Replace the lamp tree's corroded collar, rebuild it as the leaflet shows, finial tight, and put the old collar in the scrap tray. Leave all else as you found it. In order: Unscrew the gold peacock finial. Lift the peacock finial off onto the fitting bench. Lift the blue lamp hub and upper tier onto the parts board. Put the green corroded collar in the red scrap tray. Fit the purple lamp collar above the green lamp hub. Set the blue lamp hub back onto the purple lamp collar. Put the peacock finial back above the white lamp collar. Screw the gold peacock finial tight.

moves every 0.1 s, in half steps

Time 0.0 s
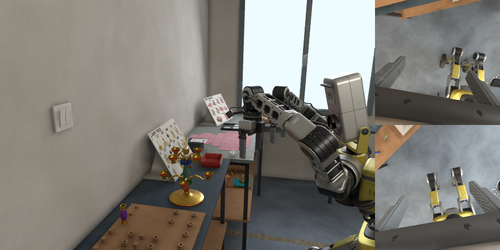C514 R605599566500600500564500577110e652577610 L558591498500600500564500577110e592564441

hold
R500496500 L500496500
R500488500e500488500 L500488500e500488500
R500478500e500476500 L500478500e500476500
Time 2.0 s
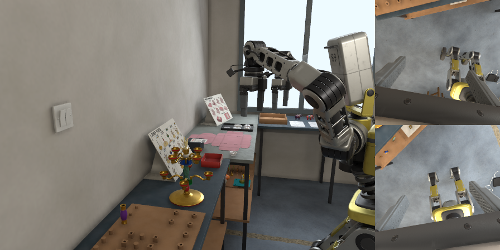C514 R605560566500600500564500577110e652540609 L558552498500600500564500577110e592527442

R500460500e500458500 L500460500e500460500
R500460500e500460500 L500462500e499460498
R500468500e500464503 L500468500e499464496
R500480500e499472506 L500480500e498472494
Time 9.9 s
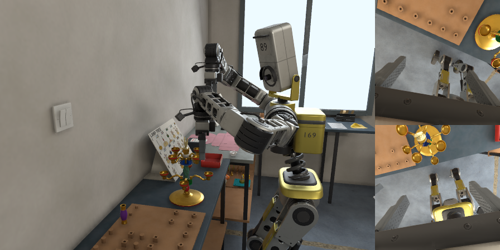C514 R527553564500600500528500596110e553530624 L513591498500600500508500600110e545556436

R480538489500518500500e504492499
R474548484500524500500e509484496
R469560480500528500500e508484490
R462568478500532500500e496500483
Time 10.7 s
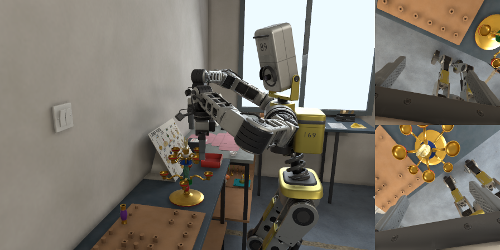C514 R512581556500600500567500574110e550532618 L513590498500600500508500600110e545556436

R466562480500528500500
R473552482501524502500
R482538488500518503500
R487524492498512501500
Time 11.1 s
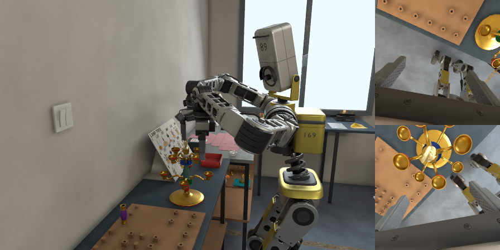C514 R507591552500600500578500562110e546537613 L513591498500600500508500600110e545556436

hold
R497502500
R500500500
hold
R498502501500500500460
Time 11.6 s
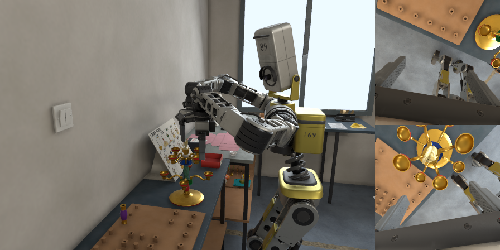C514 R507592552500600500579500561110e546538613 L513591498500600500508500600110e545556436

R494508509500500500460
R487518519500500500460
R476532532500500500478
R469542539
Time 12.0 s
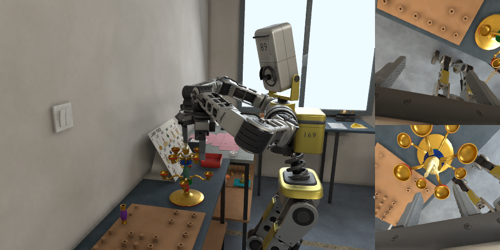C514 R503597557500600500579500561055e545541615 L513591498500600500508500600110e545556436

R469544539
R474544533
R482540523
R490538514
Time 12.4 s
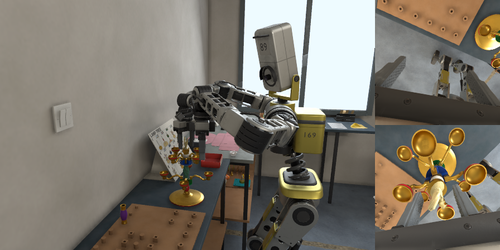C514 R498607564500600500579500561055e544546619 L513591498500600500508500600110e545556436

R495534506
R498528501500508500500
R500516500500546500500
R500504500501588502500e503484493
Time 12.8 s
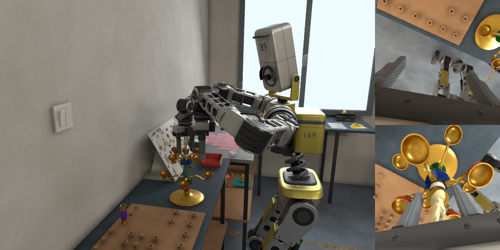C514 R497612564500600500592500540055e543549619 L513591498500600500508500600110e545556436

R500498500501606502500
R502500499500608500500
R500500500500608500500
R500500500500610500500e506480491
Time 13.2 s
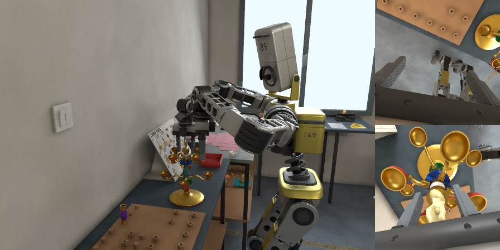C514 R497612564500600500592500460055e544545618 L513591498500600500508500600110e545556436

R500500500500610500500
R500500500500602500500
R500498500500564500500
hold
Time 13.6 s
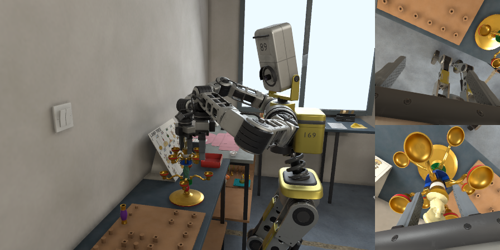C514 R497611564500600500553500415055e545542616 L513591498500600500508500600110e545556436

R500500500
hold
R500500500500500500460
R500500500500500500460
R500500500500500500460
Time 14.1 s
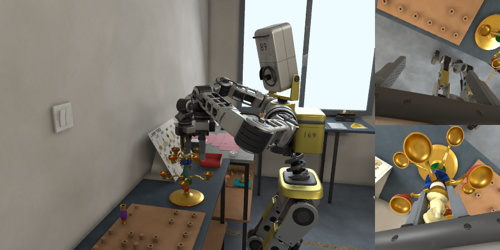C514 R497611564500600500553500415035e545542616 L513591498500600500508500600110e545556436

R500500500500500500490
R500500500500492500490
R500500500500454500490
R500500500500414500500
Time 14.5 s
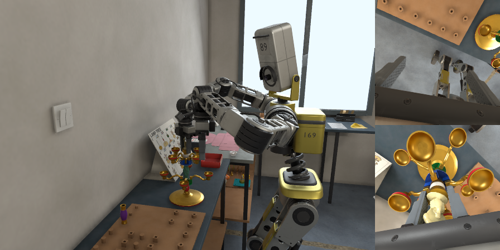C514 R497611564500600500565500424034e545542617 L513591498500600500508500600110e545556436

R500500500500398500500
R500500500500396500500
R500500500500394500500e497512507
R500500500500394500500
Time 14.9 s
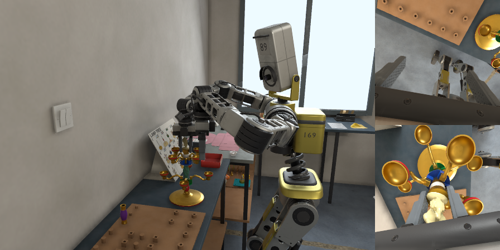C514 R497611564500600501600500493034e544546618 L513591498500600500508500600110e545556436

R500500500499394498500
R500500500499394498500
R500500500500394500500
R500500500500394500500e497506500
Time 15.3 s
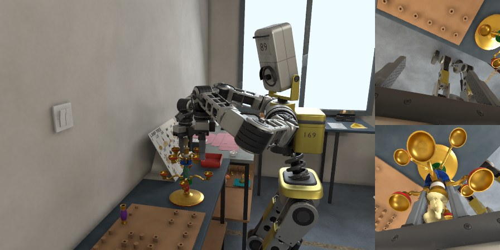C514 R497611564499600500574500567034e543549620 L513591498500600500508500600110e545556436

R500500500500394500500
R500500500502394499500
R500500500502394499500
R500500500502394499500
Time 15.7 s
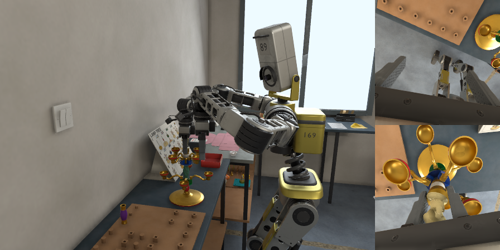C514 R497611564499600500513500599034e543552620 L513591498500600500508500600110e545556436

R500500500502394499500
R500500500502402499500
R500500500502438499500
hold
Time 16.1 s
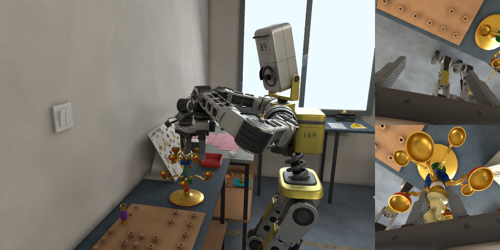C514 R497611564500600500441500581034e542554621 L513591498500600500508500600110e545556436

hold
hold
R499500498500500500514
hold
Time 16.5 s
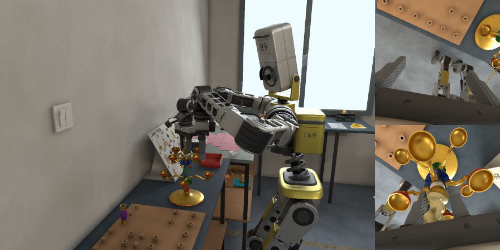C514 R497611564500600500440500580049e542554621 L513591498500600500508500600110e545556436

hold
hold
R501500502500524500500
R501500502500568500500
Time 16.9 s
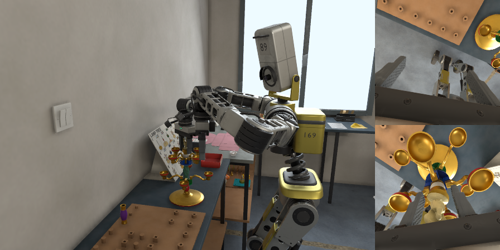C514 R497611564500600500442500581048e542554621 L513591498500600500508500600110e545556436

R500500500501600502500e502484496
R500500500501608502500
R500500500500608500500
R498500501500608500500
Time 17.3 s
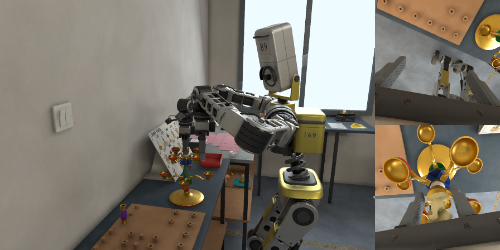C514 R497611564500600501511500599048e543551620 L513591498500600500508500600110e545556436

R500500500500608500500
R500500500500608500500e505482497
R500500500500610500500
R500498500498610501500
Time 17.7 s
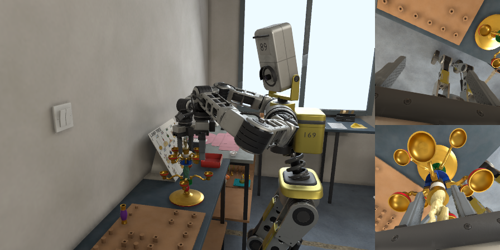C514 R497611564500600500586500551048e543548619 L513591498500600500508500600110e545556436

R502500499500608500500
R500500500500608500500
R500500500501608502500
R500500500501608502500e506480491
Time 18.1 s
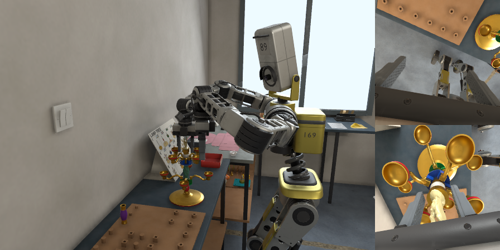C514 R497611564500600500598500481048e544545618 L513591498500600500508500600110e545556436

R500500500500608500500
R500500500500608500500
R500500500498608501500
R500500500500610500500e506478488
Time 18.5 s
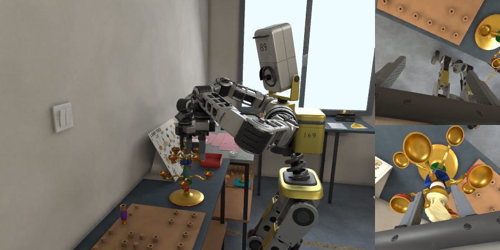C514 R497611564500600500553500415048e545542616 L513591498500600500508500600110e545556436

R500498500500610500500
R499498498501608502500
R500500500500608500500
R500500500500608500500
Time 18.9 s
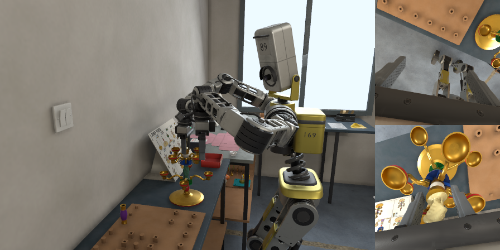C514 R497611564500600500463500407048e546537613 L513591498500600500508500600110e545556436

R500500500500608500500
R500500500500608500500
R500500500500608500500
R500500500500608500500e505488487
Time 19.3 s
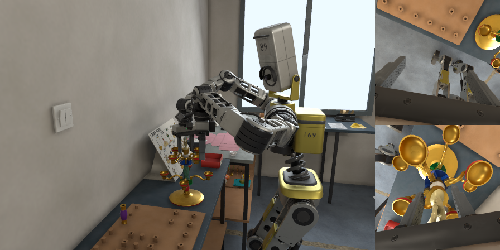C514 R497611564500600500411500455048e548533610 L513591498500600500508500600110e545556436

R500500500500608500500
R500500500500608500500
R500500500500584500500
R500500500500540500500
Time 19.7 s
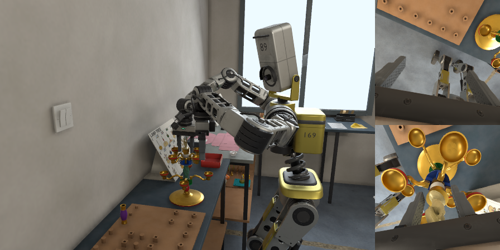C514 R497611564500600500408500538048e550530606 L513591498500600500508500600110e545556436

R500500500500510500500
hold
hold
R500500500500498500460
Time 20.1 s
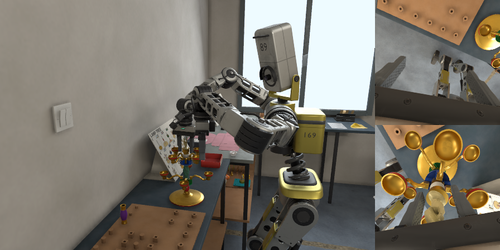C514 R497611564500600500409500543048e550530606 L513591498500600500508500600110e545556436

R500500500500500500460
R500500500500500500463
hold
R500500500500476500500
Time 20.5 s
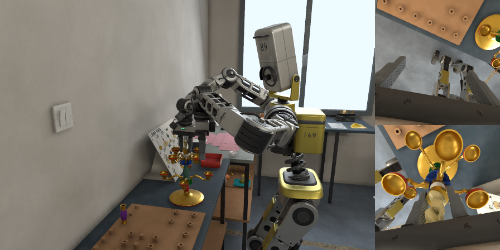C514 R497611564500600500409500542034e550530606 L513591498500600500508500600110e545556436

R500500500500432500500
R500500500500400500500
R500500500500392500500
R500500500500392500500
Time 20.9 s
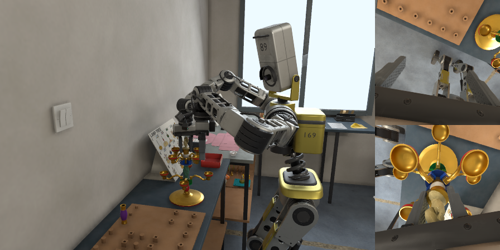C514 R497611564500600500405500469034e548533610 L513591498500600500508500600110e545556436

R500500500500392500500
R500500500500392500500
R500500500500392500500
R500500500499390498500
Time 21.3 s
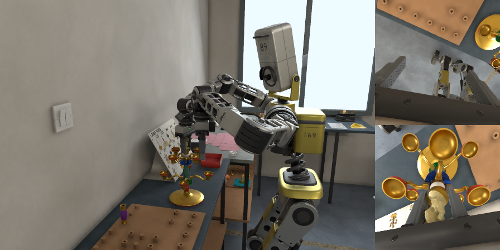C514 R497611564499600500449500414034e546538614 L513591498500600500508500600110e545556436

R500500500499390498500
R500500500500392500500
R500500500500392500500
R499500498500392500500e496512505
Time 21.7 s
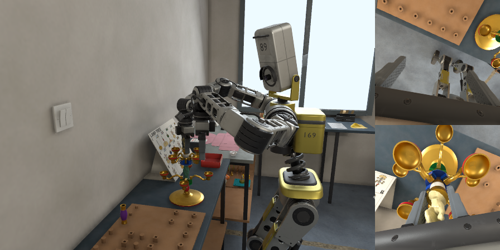C514 R497611564500600500529500404034e545543617 L513591498500600500508500600110e545556436

R499500498500392500500
R499500498500390500500
R499500498500390500500
R499500498500392500500
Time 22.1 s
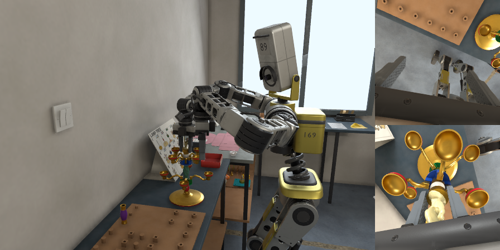C514 R497611564500600500594500467034e544546619 L513591498500600500508500600110e545556436

R499500498500392500500
R499500498500390500500
R499500498500390500500
R500500500502392499500e497510500
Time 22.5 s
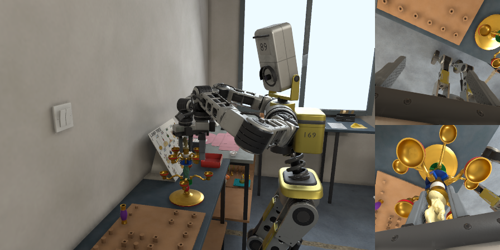C514 R497611564500600500588500547034e543550620 L513591498500600500508500600110e545556436

R500500500502392499500
R500500500502392499500
R500500500502392499500
R502500499502390499500
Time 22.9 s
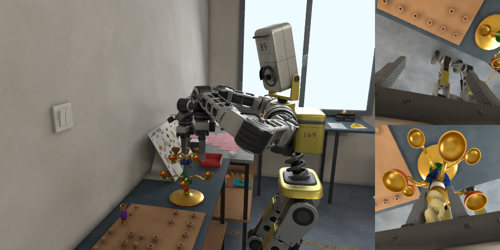C514 R497611564500600500526500597034e542552621 L513591498500600500508500600110e545556436

R500500500502390499500
R500500500502392499500e499506498
R500500500502392499500
R500500500502416499500
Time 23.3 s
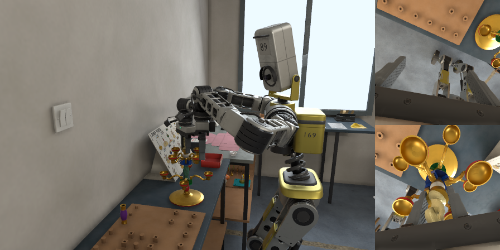C514 R497611564500600500448500586034e542554621 L513591498500600500508500600110e545556436

R500500500502460499500
hold
R500500500500498500500
hold
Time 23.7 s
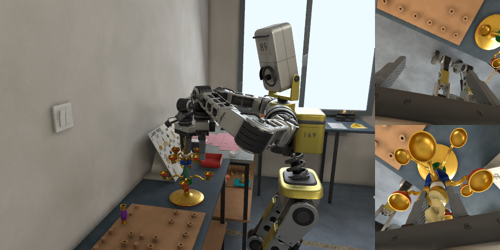C514 R497611564500600500440500580034e542555621 L513591498500600500508500600110e545556436

hold
R500500500500500500515
R500500500500500500513
hold
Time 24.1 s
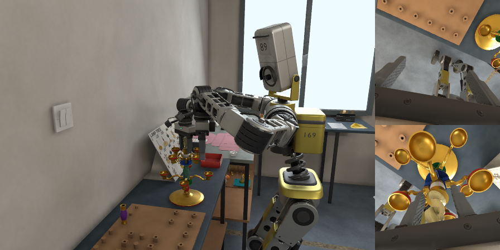C514 R497611564500600500440500580048e542555621 L513591498500600500508500600110e545556436

hold
R500500500500526500500
R500500500500570500500
R500500500501598502500
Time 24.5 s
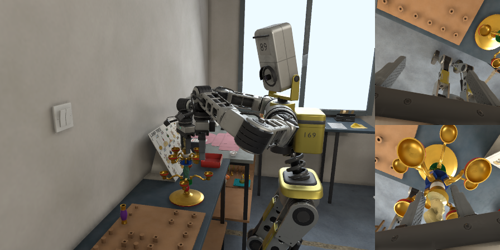C514 R497611564500600500470500595047e542554621 L513591498500600500508500600110e545556436

R502500499500606500500e502484496
R502500499500608500500
R498500501500610500500
R498500501500610500500
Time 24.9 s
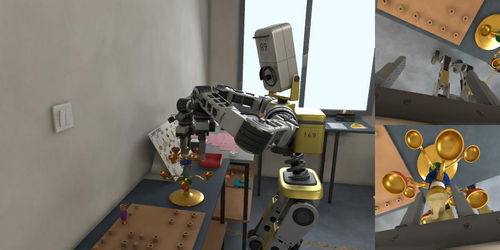C514 R497611564500600500541500591047e543552620 L513591498500600500508500600110e545556436

R500500500500608500500
R502498499500608500500
R500500500501608502500
R500500500501608502500e504482495
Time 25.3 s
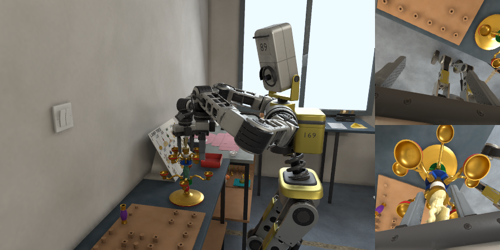C514 R497611564500600501598500522047e543549619 L513591498500600500508500600110e545556436

R500500500500608500500
R500500500498608501500
R500500500498608501500
R500498500500610500500e504480492
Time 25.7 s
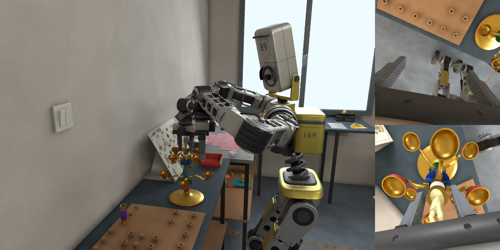C514 R497611564500600500582500443047e544546619 L513591498500600500508500600110e545556436

R500500500502610499500
R499500498501608502500
R500500500501608502500
R500500500500608500500
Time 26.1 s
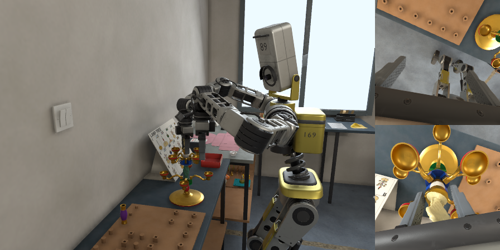C514 R497611564500600501514501401047e545542616 L513591498500600500508500600110e545556436

R500500500500608500500e508478487
R500500500500608500500
R500498500500608500500
R500500500500608500500
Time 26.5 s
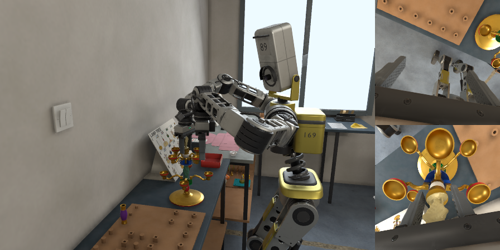C514 R497611564500600500445500417047e546538614 L513591498500600500508500600110e545556436

R500500500501608502500
R500500500501610502500
R501500502500610500500
R500500500500608500500
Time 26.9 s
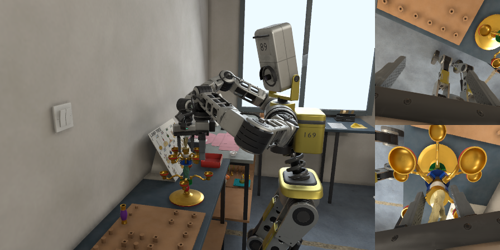C514 R497611564500600500400500495047e548534611 L513591498500600500508500600110e545556436

R500500500500608500500
R500500500500584500500
R500500500500540500500
hold
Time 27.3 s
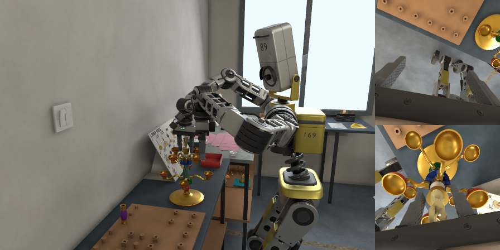C514 R497611564500600500410500543047e549531607 L513591498500600500508500600110e545556436

hold
R500500500500498500460
R500500500500498500460
R500500500500500500465
hold
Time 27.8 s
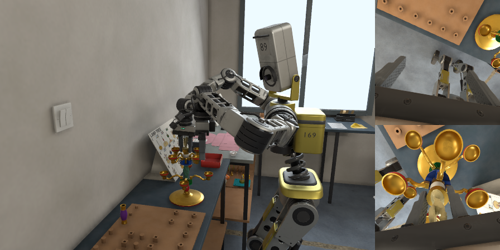C514 R497611564500600500409500542034e549531607 L513591498500600500508500600110e545556436

R500500500500492500500
R500500500500454500500
R500500500500412500500e495510513
R500500500500394500500
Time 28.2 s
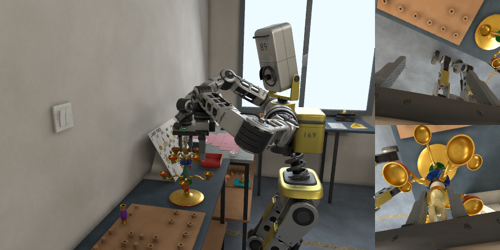C514 R497611564500600500400500509034e548532609 L513591498500600500508500600110e545556436

R500500500500392500500
R500500500500392500500
R500500500499392498500
R500500500499392498500
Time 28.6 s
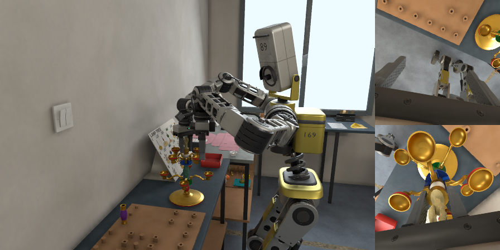C514 R497611564500600500426500433034e546537613 L513591498500600500508500600110e545556436

R500500500500392500500
R500500500500392500500
R500500500500390500500
R500500500500390500500
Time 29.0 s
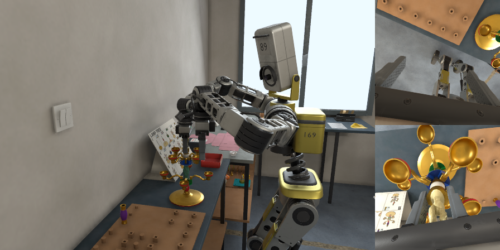C514 R497611564500600500499500400034e545541617 L513591498500600500508500600110e545556436

R500500500502392499500e495514503
R499500498502392499500
R499500498502392499500
R499500498500390500500
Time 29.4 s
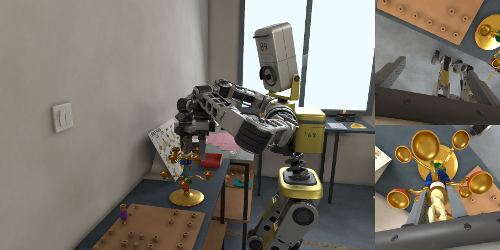C514 R497611564500600500565500424034e544545618 L513591498500600500508500600110e545556436

R499500498500390500500
R499500498500392500500
R499500498500392500500
R499500498500390500500e498508501
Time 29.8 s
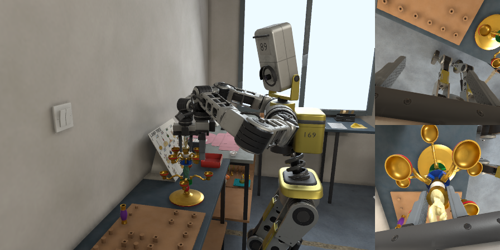C514 R497611564500600500600500507034e543549620 L513591498500600500508500600110e545556436

R499500498500390500500
R499500498502392499500 L500500500
R502500499502392499500
R502500499502392499500
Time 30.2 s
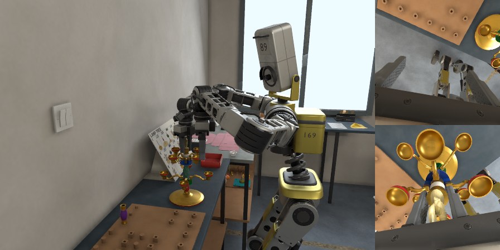C514 R497611564499600500562500578034e543551620 L513591498500600500508500600110e545556436

R502500499502390499500
R502500499502390499500
R502500499502392499500
R500500500502392499500
